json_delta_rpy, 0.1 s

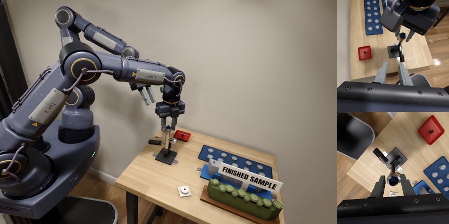R 499 111 171, 1 0 -100, 83 56 1, 36. L 399 208 239, 50 -30 -81, -51 -86 0, 27. Base. Camera 535 -544 606, -6 88 -48, 99 11 9

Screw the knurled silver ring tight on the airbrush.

{"right": {"position": {"x": 0.6, "y": -0.2, "z": 0.1}, "rotation": {"roll": 0.0, "pitch": 0.0, "yaw": 11.6}}}
